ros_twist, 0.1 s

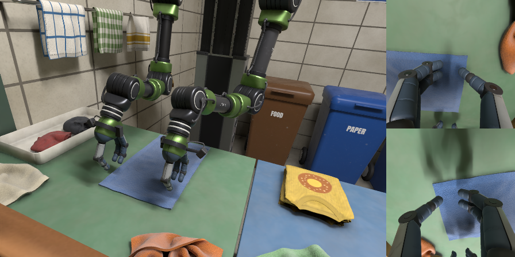R 560 -147 869, 0 0 -100, -100 5 0, 28, tips 0 -23 145, 12 22 146, -12 22 147. L 555 63 868, -1 0 -100, 100 -1 -1, 28, tips 0 23 145, 12 -22 146, -12 -22 146. Base. Camera 1011 264 1273, -86 -29 -43, -36 93 8

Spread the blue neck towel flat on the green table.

right_twist: {linear: {x: 0.037, y: -0.005, z: -0.008}, angular: {x: 0.00, y: 0.00, z: 0.00}}
right_gripper: {position: 0.029}
right_thumb: {thumb_x: 0.000, thumb_y: 0.000, thumb_z: 0.000}
right_index: {index_x: 0.000, index_y: 0.000, index_z: 0.000}
right_middle: {middle_x: 0.000, middle_y: 0.000, middle_z: 0.000}
left_twist: {linear: {x: 0.030, y: -0.004, z: -0.017}, angular: {x: 0.01, y: -0.01, z: -0.09}}
left_gripper: {position: 0.029}
left_thumb: {thumb_x: 0.000, thumb_y: 0.000, thumb_z: 0.000}
left_index: {index_x: 0.000, index_y: 0.000, index_z: 0.000}
left_middle: {middle_x: 0.000, middle_y: 0.000, middle_z: 0.000}
cmd_vel: {linear: {x: 0.000, y: 0.000}, angular: {z: 0.00}}
